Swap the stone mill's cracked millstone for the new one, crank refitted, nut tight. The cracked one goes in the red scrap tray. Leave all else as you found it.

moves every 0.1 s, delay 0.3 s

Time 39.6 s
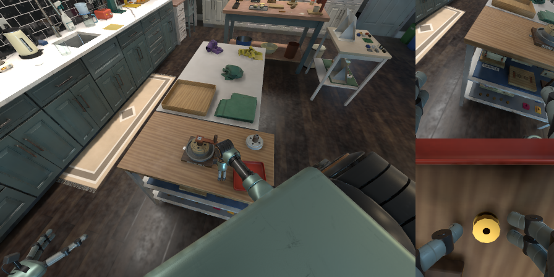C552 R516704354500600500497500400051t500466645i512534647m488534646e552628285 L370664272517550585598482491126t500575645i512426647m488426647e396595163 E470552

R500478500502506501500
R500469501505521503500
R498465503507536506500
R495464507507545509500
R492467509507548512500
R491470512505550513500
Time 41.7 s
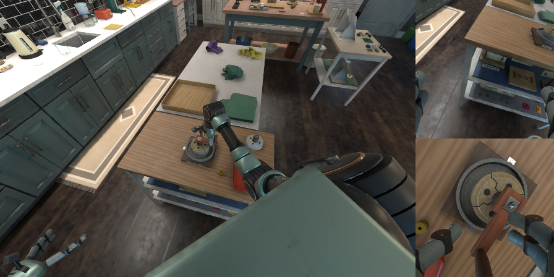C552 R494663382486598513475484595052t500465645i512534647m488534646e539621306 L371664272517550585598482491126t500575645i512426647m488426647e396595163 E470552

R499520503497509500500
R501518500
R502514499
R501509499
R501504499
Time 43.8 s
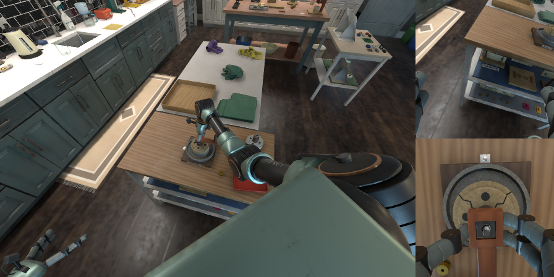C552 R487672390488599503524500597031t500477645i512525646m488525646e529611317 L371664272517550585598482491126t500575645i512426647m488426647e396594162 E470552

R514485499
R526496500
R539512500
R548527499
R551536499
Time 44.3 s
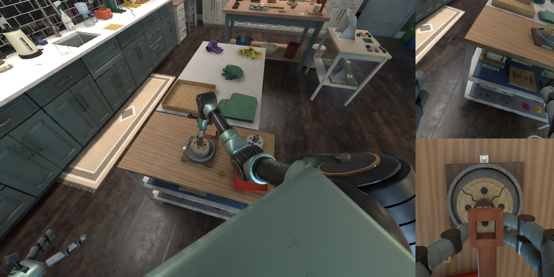C552 R492664390488599503524500597031t500477645i512525646m488525646e534613317 L371664272517550585598482491126t500575645i512426647m488426647e396594162 E470552

R549540499500500499500
R546543499499499499500
R542544499
R536544499
R527539499
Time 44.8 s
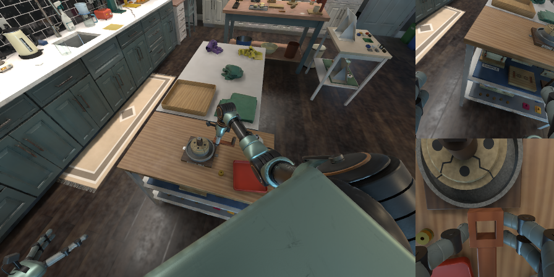C552 R516683390489599502523501597031t500477645i512525646m488525646e550616314 L370664272517550585598482491126t500575645i512426647m488426647e396595162 E470552

R516531499501500499500
R507523499
R501516499
R501508499500500500500
R500503499
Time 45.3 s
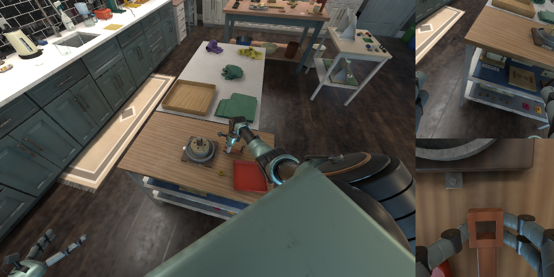C552 R528701390489599502523501597031t500477645i512525646m488525646e552614316 L370664272517550585598482491126t500575645i512426647m488426647e396595162 E470552

R501501499
hold
hold
Rt500520493i500482495m500483495
Rt500504499i500497499m500497499
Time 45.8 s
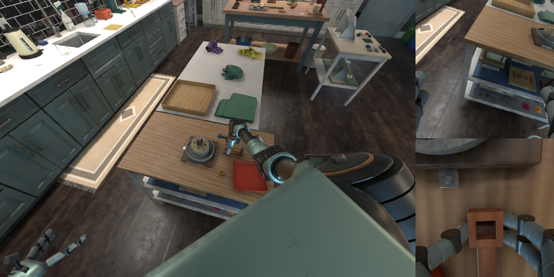C552 R528704390489599502523500597031t500477645i512525646m488525646e550613318 L371664272517550585598482491126t500575645i512426647m488426647e396595163 E470552

Rt500499500i500501500m500501500
Rt500498499i500503500m500503500
Rt500498499i500504500m500504500
Rt500495500i500506500m500508501
Rt500492500i500506500m500511501
Rt500493501m500512502
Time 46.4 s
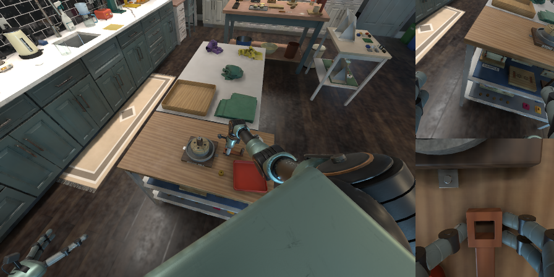C552 R528704390490599502523500597035t500473645i512527647m488525646e550613318 L371664272517550585598482491126t500575645i512426647m488426647e396595163 E470552

Rm500512501
Rm500510501
R501497499m500509501
R501489499
R499478499501502500500m500500501
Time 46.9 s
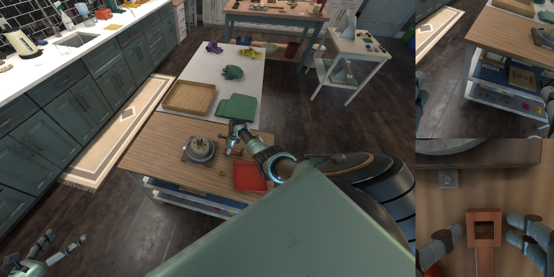C552 R528704390490599502523500597050t500465645i512533647m488533646e550613318 L371664272517550585598482491126t500575645i512426647m488426647e396595163 E470552

R496468499504506501500m500495500
R491461497507511502500m500494500
R482455497511516503500m500495499
R474453497513520505500
R467453498515523509500
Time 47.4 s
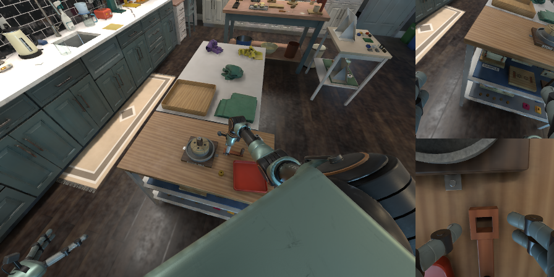C552 R527696390490599505526498596054t500465646i512534647m488539647e554616313 L371664271517550585598482491126t500575645i512426647m488426647e396594162 E470552

R461454498516524513500
R456459497516524516500
R453464497515524519500
R452475498513521520500
R455488499511517519500
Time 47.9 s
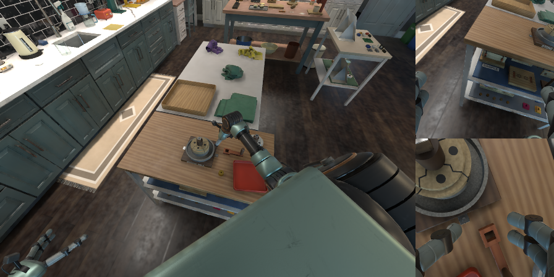C552 R513673390484593532559483579052t500465646i512534647m488534646e559623300 L370664272517550585598482491126t500575645i512426647m488426647e396595163 E470552

R465509499508512516500
R476525498506509514500
R489530499504506510500
R498528499503504507500
R501526499
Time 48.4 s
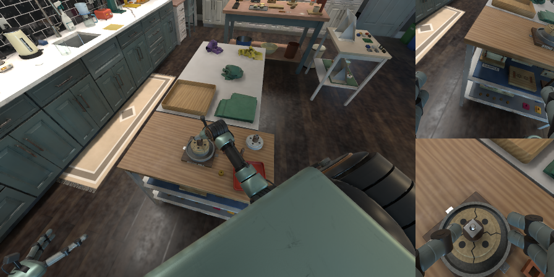C552 R490664390473576558586493550052t500465646i512534647m488534646e546628287 L371664272517550585598482491126t500575645i512426647m488426647e396595163 E470552

R501523499
R501517500
R501511500
hold
R501501499
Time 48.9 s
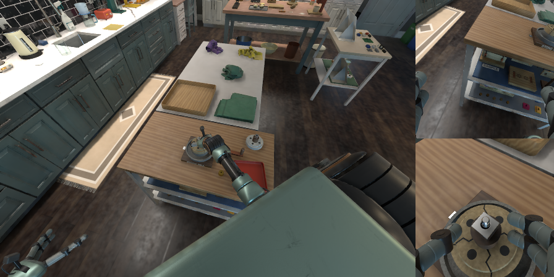C552 R486678390469571563590500544052t500465646i512534647m488534646e543629283 L370664272517550585598482491126t500575645i512426647m488426647e396595163 E470552

hold
hold
Rt500509500i500492500m500492500
Rt500512500i500488500m500488500
Rt500512500i500488500
Rt500513500i500488500m500488500
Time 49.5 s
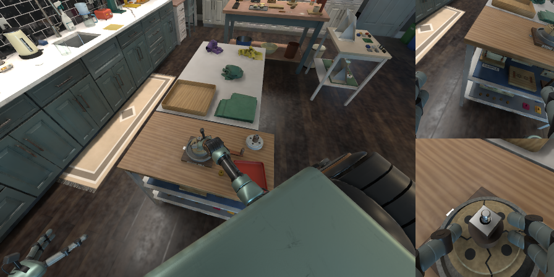C552 R486681390469571564590499545050t500466646i512532647m488534646e543629284 L371664272517550585598482491126t500575645i512426647m488426647e396595163 E470552

Rt500505500i500499500m500488500
Rt500512496i500491497m500493498
Rt500524489i500481492m500484494
R501501500t500533481i500472488m500476489
R502495500t500532483i500473489
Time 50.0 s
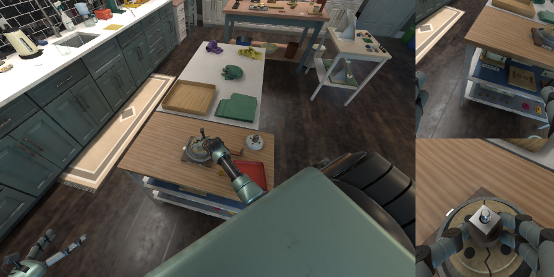C552 R486681390469570564590499544029t500477647i512524647m488524647e543629284 L370664272517550585598482491126t500575645i512426647m488426647e396595163 E470552

R502486500t500532482i500471488m500474490
R501474500t500532483
R501462500
R502455498
R501456498
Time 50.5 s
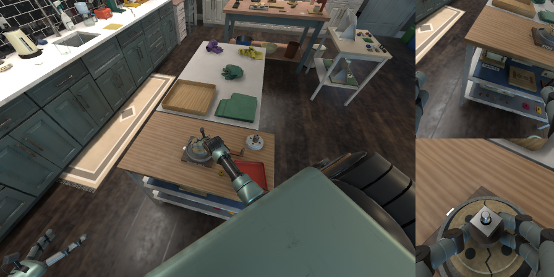C552 R487678389469572563590500544026t500479645i512523647m488523646e544629282 L371664271517550585598482491126t500575645i512426647m488426647e396594162 E470552

R502460499
R502464499500501500500
R511469494500503500500
R526479484501506500500
R541493475501508500500
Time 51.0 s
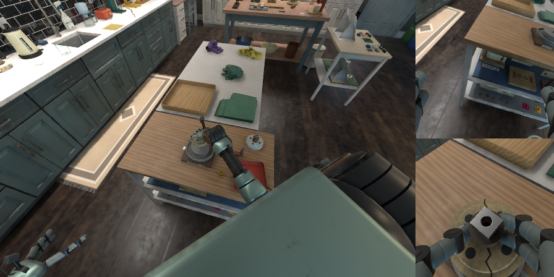C552 R487660389469571563590500544026t500479645i512523647m488523646e545629283 L371664272517550585598482491126t500575645i512426647m488426647e396594162 E470552

R549503469501511501500
R552509468500513501500
R553515468500514500500
R550517469501515499500
R549520469501516499500
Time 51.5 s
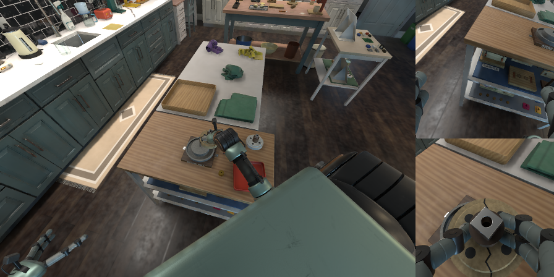C552 R504656379478571567595500531026t500479645i512523647m488523646e557629276 L371664271517550585598482491126t500575645i512426647m488426647e396594162 E470552

R548521470500515500500
R549523470500515500500
R550525469500515500500
R547526471500514500500
R544526473500513500500
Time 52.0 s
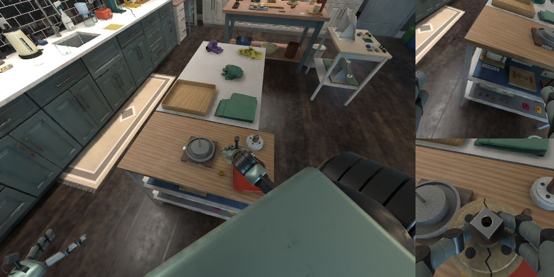C552 R530667364496571571600500505026t500479645i512523647m488523646e578623260 L370664272517550585598482491126t500575645i512426647m488426647e396595163 E470552

R537524477501510500500
R528519481500507499500
R520514486500505499500
R511506492
R505502496500501500500
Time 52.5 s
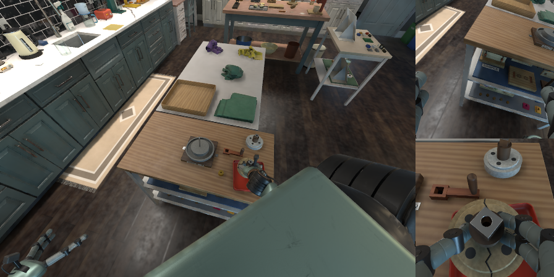C552 R553682350513571570598500482026t500479645i512523647m488523646e591614249 L370664272517550585598482491126t500575645i512426647m488426647e396595163 E470552

hold
hold
R500497498
R497500498499500500500
R493506499496499500500
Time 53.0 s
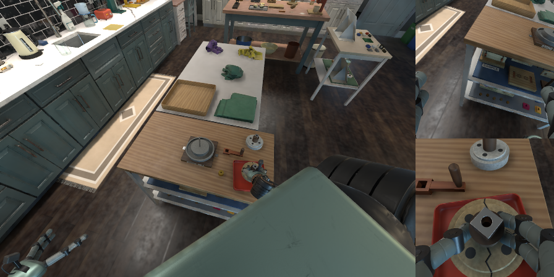C552 R556685348514571569598500480026t500479645i512523647m488523646e592613248 L370664272517550585598482491126t500575645i512426647m488426647e396595163 E470552

R493513500496499500500
R496517500
R499517499
R500512498
R501506498
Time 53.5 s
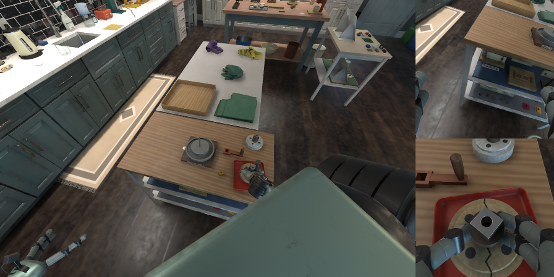C552 R554690348514574566598499481026t500479645i512523647m488523646e587616249 L370664272517550585598482491126t500575645i512426647m488426647e396595163 E470552

hold
R500498499
hold
hold
hold
R501499499t500525489i500478492m500480493
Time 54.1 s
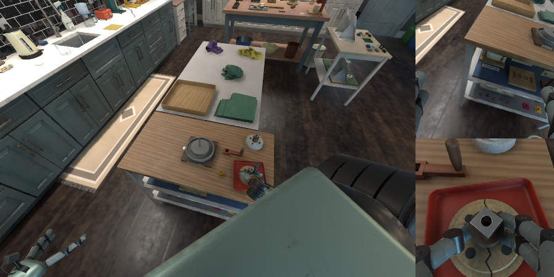C552 R554695348514574566598499481026t500479645i512523647m488523646e585617249 L370664272517550585598482491126t500575645i512426647m488426647e396595163 E470552

Rt500509497i500492498m500493498
Rt500499500i500501500m500501500
Rt500498500i500502500m500502500
Rt500498500i500503500m500503500
Rt500497500i500504500m500504500
Rt500491499i500508499m500508500
Rt500492500i500506500m500506500
Ri500503500m500503500
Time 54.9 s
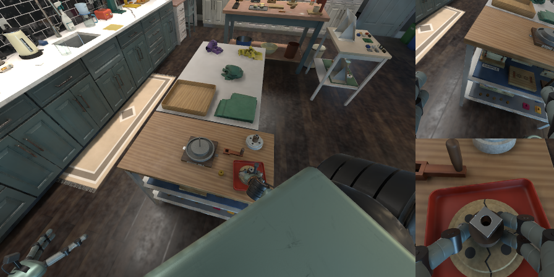C552 R554694348514573567598499481032t500476646i512525647m488526646e585617249 L370664272517550585598482491126t500575645i512426647m488426647e396595163 E470552

hold
R501499500
R501491500
R500481500
R500474500
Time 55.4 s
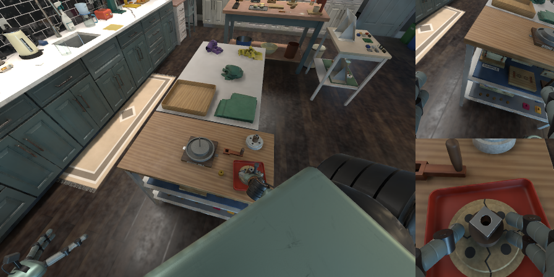C552 R554694348514573566598499481047t500468645i512532647m488532646e585617249 L370664272517550585598482491126t500575645i512426647m488426647e396595163 E470552

R502472503
R507474517500499500500
R512479533500498500500
R516486548501498500500
R519492556501497500500
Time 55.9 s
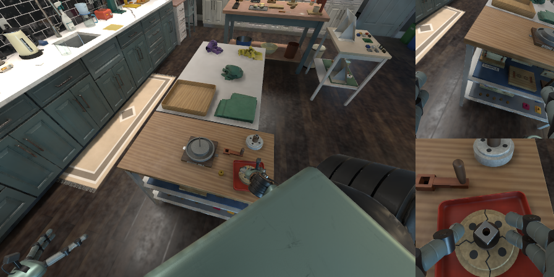C552 R555684349513574566598499481047t500468645i512531647m488532646e591614250 L370664272517550585598482491126t500575645i512426647m488426647e396595163 E470552

R520497559501497501500
R521498561501497501500
R520501558502497500500
R520502556502497500500
R518502551502498500500
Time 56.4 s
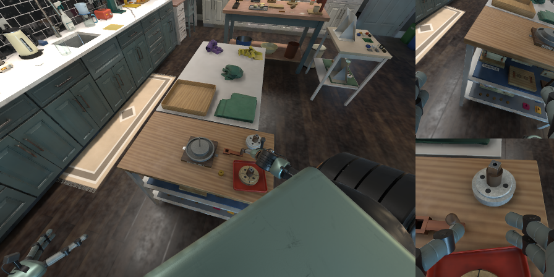C552 R563679376510573568599500486047t500468645i512531647m488532646e601609273 L370664272517550585598482491126t500575645i512426647m488426647e396595163 E470552

R515502543501498500500
R511502531
R508502520501499500500
R504501509
hold
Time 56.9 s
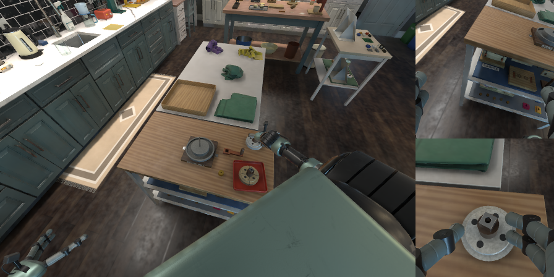C552 R572680403507571570600500490047t500468645i512531647m488532646e595610291 L370664272517550585598482491126t500575645i512426647m488426647e396595163 E470552

hold
hold
hold
hold
R500506499
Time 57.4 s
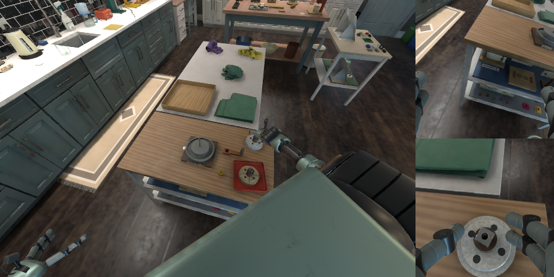C552 R574680407506571570600500491047t500468645i512531647m488532646e592611295 L370664272517550585598482491126t500575645i512426647m488426647e396595163 E470552

R499514498
R499520498
R500522499
R500523499
R500521499
R500516499
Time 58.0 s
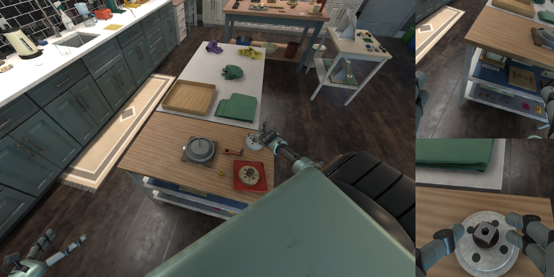C552 R573687407506571570600500491047t500468645i512531647m488532646e588613295 L370664272517550585598482491126t500575645i512426647m488426647e396595163 E470552

R501510499
R501504499
R501501499
hold
Rm500500501
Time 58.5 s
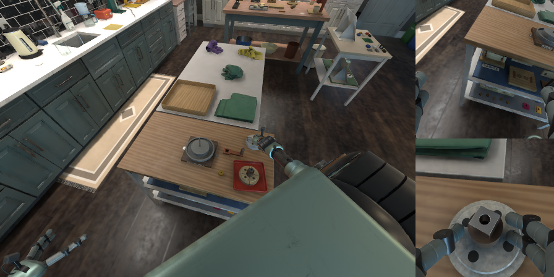C552 R573696407506571571600500491047t500468645i512531647m488532646e582617296 L370664272517550585598482491126t500575645i512426647m488426647e396595163 E470552

Rt500504500i500495500m500497501
Rt500512500i500488500m500489501
Rt500512500i500488500m500488500
Rt500512500i500488500m500487500
Rt500498499i500498499m500494499
Ri500500499m500493499
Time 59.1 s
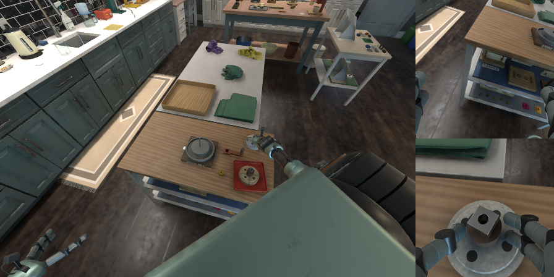C552 R573695407506571571600500491039t500472646i512527647m488530647e581617297 L370664272517550585598482491126t500575645i512426647m488426647e396595163 E470552

Rm500493499
hold
Rm500494500
Rt500507498i500495499m500495498
Rt500521493i500485495m500486494
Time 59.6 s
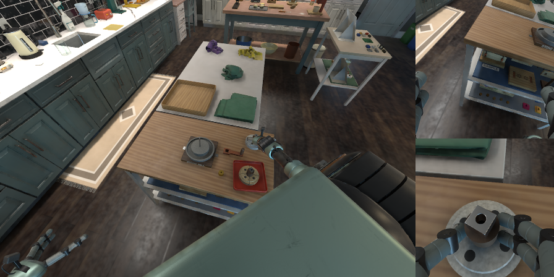C552 R573695407506571571600500491033t500471646i512522647m488521647e581617296 L370664272517550585598482491126t500575645i512426647m488426647e396595163 E470552

Rt500532487i500477491m500477490
R501499499t500533485i500477490m500475489
R501492499t500533485m500475489
R501483499500499500500i500477490
R496470500501498500500
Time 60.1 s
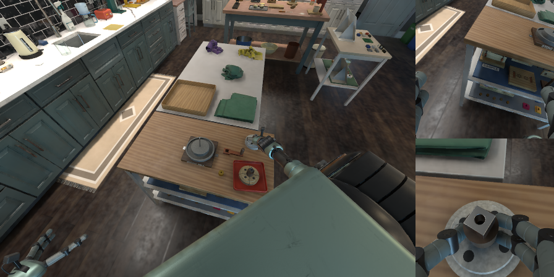C552 R573696407506571571600500491028t500473645i512519646m488518646e581617296 L370664272517550585598482491126t500575645i512426647m488426647e396595163 E470552

R489461497501497500500i500476490
R476453493501495500500
R465452491500494500500
R455454490500493501500
R451461490500492501500
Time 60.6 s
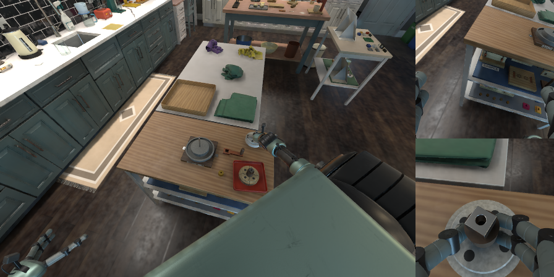C552 R571686405505571570600500493027t500474645i512519646m488518646e587614293 L370663271517550585598482491126t500575645i512426647m488426647e395594162 E470552

R449467489500492500500
R446469489501491500500
R445472488501491500500
R444474488501491501500
R443477487500491501500
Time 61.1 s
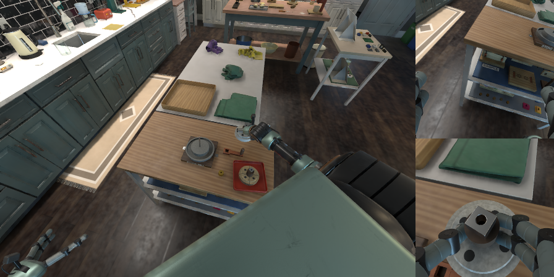C552 R546665401495571570600500507027t500474645i512519646m488518646e588614291 L370664272517550585598482491126t500575645i512426647m488426647e396595162 E470552

R443480487500491500500
R443483487500492500500
R444485488500492501500
R444488488500492501500
R449492488501494500500
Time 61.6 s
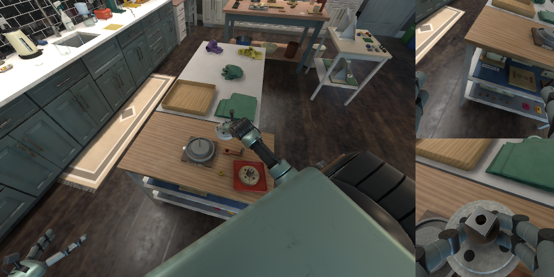C552 R517655395484571569597499523027t500474645i512519646m488518646e567625289 L370664272517550585598482491126t500575645i512426647m488426647e396595162 E470552

R458498490501496500500
R468501492500497501500
R481506495500497501500
R492509496
R499506498
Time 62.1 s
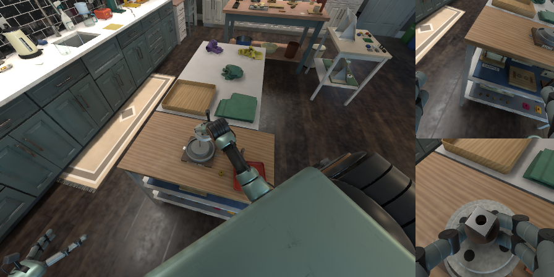C552 R492652391478571567595499532027t500474645i512519646m488518646e545628284 L371664271517550585598482491126t500575645i512426647m488426647e396594162 E470552

hold
hold
hold
R503502499500499499500
R504506499
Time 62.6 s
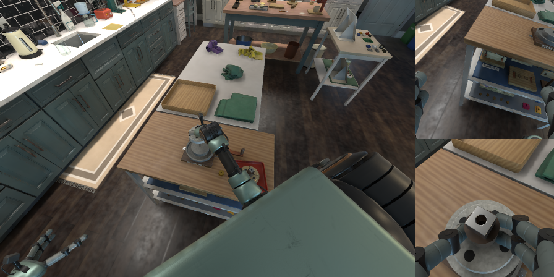C552 R486655389475571566594500535027t500474645i512519646m488518646e540628283 L371664271517550585598482491126t500575645i512426647m488426647e396594162 E470552

R504509499
R503510499500500500500
R502517499
R501524498
R501529498
